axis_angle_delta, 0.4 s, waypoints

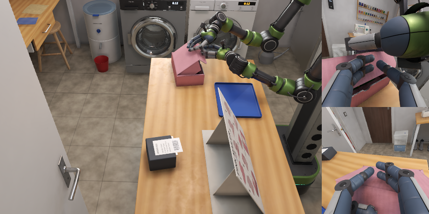R 684 -36 172, 80 44 -41, 42 -90 -15, 4, tips 0 -11 146, 12 10 147, -12 10 146. L 612 -55 158, 86 -50 -10, -49 -87 8, 3, tips 0 11 145, 12 -10 147, -12 -10 146. Base. Camera 794 1318 1025, 3 -72 -69, -100 -4 0

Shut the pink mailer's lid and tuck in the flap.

right position: 0.7 -0.6 -0.4; rotation: -0.10 1.00 0.01 13.7; gripper: 0.4; thumb: 0.0 0.0 0.0; index: 0.0 0.0 0.0; middle: 0.0 0.0 0.1
left position: 1.0 -0.1 -1.8; rotation: 0.06 -1.00 -0.06 1.1; gripper: 0.4; thumb: 0.0 0.0 0.0; index: 0.0 0.0 0.0; middle: 0.0 0.0 0.0
